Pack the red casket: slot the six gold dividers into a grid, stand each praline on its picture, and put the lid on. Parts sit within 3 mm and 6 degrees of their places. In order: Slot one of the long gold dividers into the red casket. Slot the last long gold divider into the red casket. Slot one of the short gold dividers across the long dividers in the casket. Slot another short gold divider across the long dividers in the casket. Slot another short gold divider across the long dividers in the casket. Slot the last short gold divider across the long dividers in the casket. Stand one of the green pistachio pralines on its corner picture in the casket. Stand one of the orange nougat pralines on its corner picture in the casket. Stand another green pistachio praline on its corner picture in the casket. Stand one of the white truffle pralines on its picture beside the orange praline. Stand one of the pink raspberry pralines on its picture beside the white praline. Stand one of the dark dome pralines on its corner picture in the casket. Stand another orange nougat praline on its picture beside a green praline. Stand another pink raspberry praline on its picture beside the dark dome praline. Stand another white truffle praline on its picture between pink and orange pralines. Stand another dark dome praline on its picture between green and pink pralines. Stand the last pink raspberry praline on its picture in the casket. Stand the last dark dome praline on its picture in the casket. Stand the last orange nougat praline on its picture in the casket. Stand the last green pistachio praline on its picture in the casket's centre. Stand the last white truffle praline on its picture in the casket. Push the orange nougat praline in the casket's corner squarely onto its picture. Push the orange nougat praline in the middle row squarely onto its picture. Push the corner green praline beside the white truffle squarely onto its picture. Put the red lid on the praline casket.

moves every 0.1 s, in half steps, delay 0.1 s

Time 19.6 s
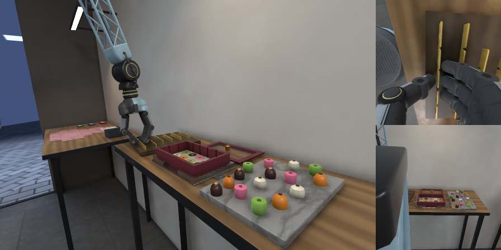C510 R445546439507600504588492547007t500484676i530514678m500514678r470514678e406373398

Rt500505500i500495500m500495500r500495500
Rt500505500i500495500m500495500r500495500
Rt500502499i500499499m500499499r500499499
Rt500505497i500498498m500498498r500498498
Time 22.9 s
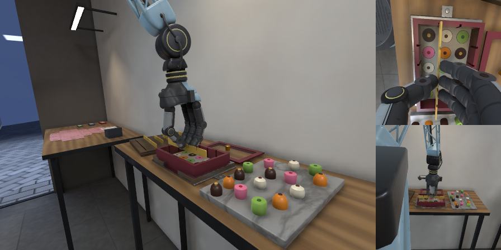C510 R496537385506600505580492560000t500488675i530510678m500510678r470510678e428374355

R500504500
R500506500
R500508500
R500508500
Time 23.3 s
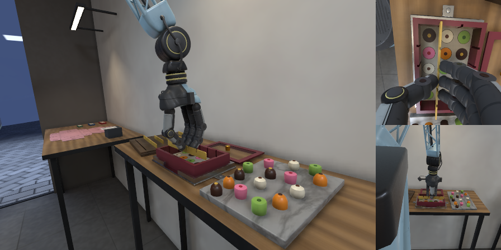C510 R496538385506600505580492560000t500488675i530510678m500510678r470510678e429375355

R500510500
hold
hold
R500500500
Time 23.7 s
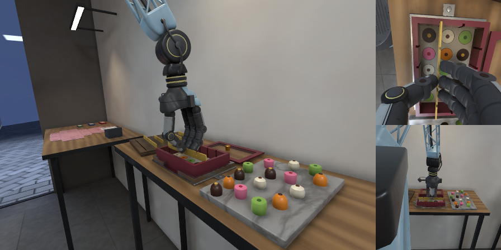C510 R496540385506600505580492560000t500488675i530510678m500510678r470510678e430376356

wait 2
R500504500
R500510500
R500516500
R500520500
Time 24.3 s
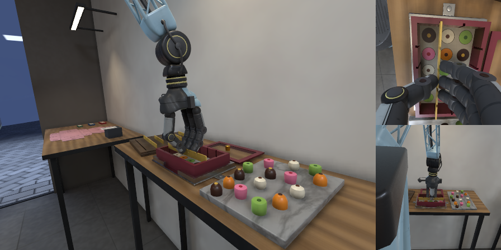C510 R496541385506600505580492560000t500488675i530510678m500510678r470510678e430376356

R500520500
R500516500
R500512500
R500508500t500506498i500497499m500497499r500497499
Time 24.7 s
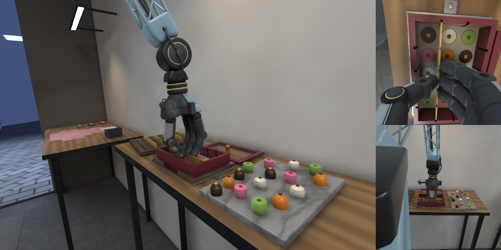C510 R496544385506600505580492560000t500488675i530510678m500510678r470510678e433378357

Rt500502500i500499500m500499500r500499500
R502502501t500499500i500501500m500501500r500501500
hold
Ri500501500m500501500r500501500
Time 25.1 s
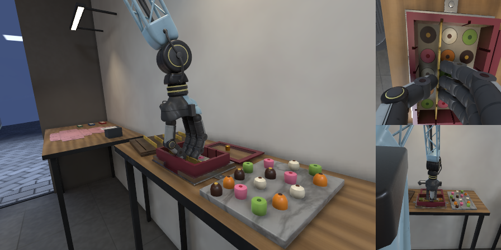C510 R496546385506600505580492560001t500487676i530511678m500511678r470511678e434379357

Rt500499500i500501500m500501500r500501500
Rt500498500i500502500m500502500r500502500
Rt500497500
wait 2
R500486500
R498470503t500498500i500501500m500501500r500501500
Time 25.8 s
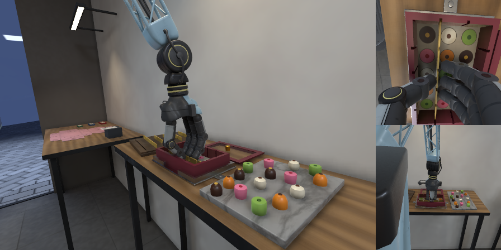C510 R496546385506600505580492560005t500484675i530513678m500513678r470513678e434379357

R484454521t500496500i500504500m500504500r500504500
R469452542i500505500m500505500r500505500
R455466566
R443486582500502500500
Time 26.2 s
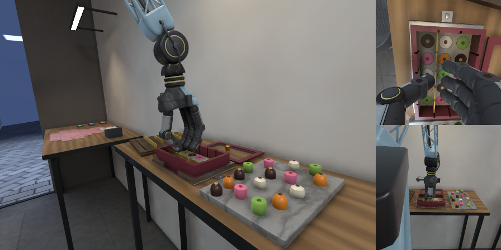C510 R493538389506600505580492560011t500481675i530516678m500516678r470516678e427374358

R437500590500506500500
R439500591500508500500
R437500590500508500500
R439500591500508500500
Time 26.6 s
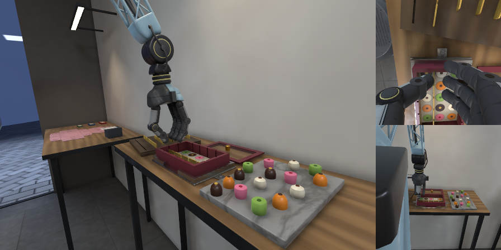C510 R481536406507600505582492557015t500480675i530518678m500518678r470518678e420371369

R437500590500508500500
R437500590500508500500
R437500590500508500500
R440500590500506500500
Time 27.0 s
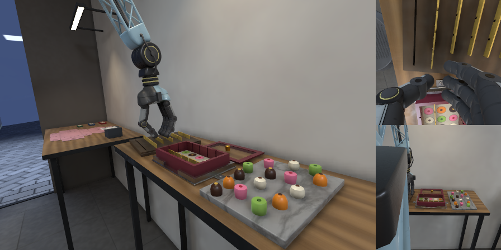C510 R469536425507600504585492552015t500480675i530518678m500518678r470518678e413371382

R443500582500506500500
R450500573500506500500
R459506557
R469510544
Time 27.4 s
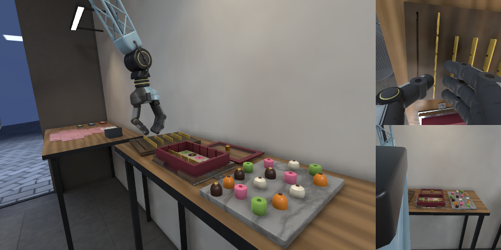C510 R457536441508600504587492548015t500480675i530518678m500518678r470518678e406371393

R481514528
R491514516
hold
hold
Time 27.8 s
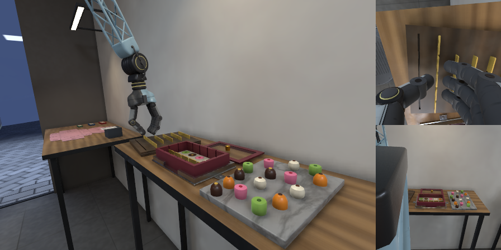C510 R452539448507600504588492548015t500480675i530518678m500518678r470518678e404373399

R500500500
R500500500
R500500500500502500500
hold
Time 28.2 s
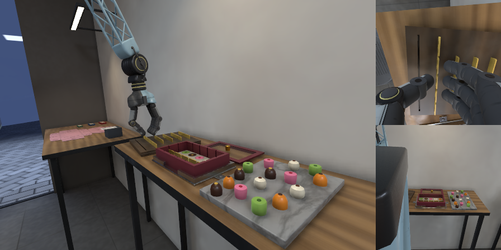C510 R452539449507600504587492548015t500480675i530518678m500518678r470518678e404373399

hold
R505506494
R510512487
R512520481
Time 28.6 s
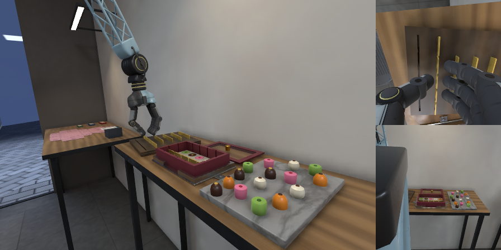C510 R452540448508600504588492547015t500480675i530518678m500518678r470518678e405373399

R510524480
R508524483
R507520488t500501500i500499500m500499500r500499500
R505514494t500504500i500495500m500495500r500495500
